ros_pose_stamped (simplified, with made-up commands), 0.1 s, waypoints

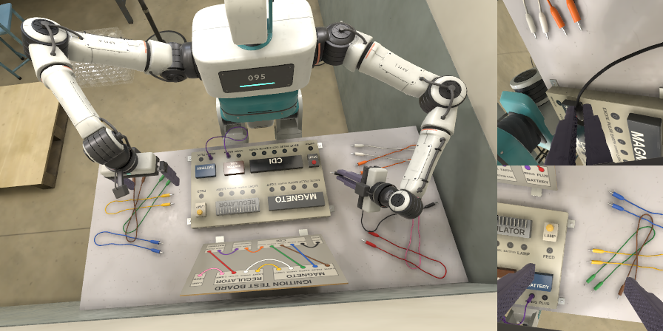R 383 -333 259, 0 0 -100, 0 -100 0, 128. L 360 258 109, -59 -35 -73, 80 -15 -58, 10. Base. Camera 653 -1 1017, -37 -6 -93, 6 99 -9
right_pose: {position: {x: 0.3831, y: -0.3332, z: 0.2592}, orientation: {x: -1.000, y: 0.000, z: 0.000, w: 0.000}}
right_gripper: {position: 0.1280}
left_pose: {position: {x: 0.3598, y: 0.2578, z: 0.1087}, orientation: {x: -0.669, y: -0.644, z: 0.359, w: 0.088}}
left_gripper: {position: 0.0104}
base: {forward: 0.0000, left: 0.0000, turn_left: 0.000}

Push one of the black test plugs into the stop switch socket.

right_pose: {position: {x: 0.3831, y: -0.3333, z: 0.2593}, orientation: {x: -1.000, y: 0.000, z: 0.000, w: 0.000}}
left_pose: {position: {x: 0.3425, y: 0.2496, z: 0.1111}, orientation: {x: -0.561, y: -0.739, z: 0.351, w: 0.129}}
left_gripper: {position: 0.0000}
